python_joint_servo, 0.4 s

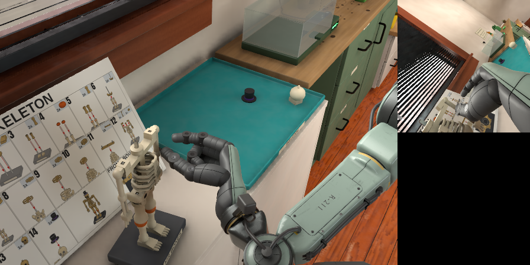R joints -66 7 66 -93 -101 -162, 476 259 215, 99 6 10, 5 -100 5, 9, tips 19 36 149, 21 76 150, 8 51 88, -13 48 79. Torso joints 748. Camera 165 718 694, 38 -68 -63, -87 -49 0
arm.servo_j([-1.152, 0.124, 1.144, -1.627, -1.768, -2.830])
arm.gripper.move(0.009)
arm.move_thumb(0.019, 0.036, 0.149)
arm.move_index(0.021, 0.076, 0.150)
arm.move_middle(0.008, 0.051, 0.088)
arm.move_ring(-0.013, 0.048, 0.079)
torso.move(0.748)

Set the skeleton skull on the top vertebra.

arm.servo_j([-1.164, 0.090, 1.180, -1.597, -1.771, -2.662])
arm.gripper.move(0.032)
arm.move_thumb(0.019, 0.019, 0.149)
arm.move_index(0.019, 0.093, 0.150)
arm.move_middle(0.008, 0.052, 0.089)
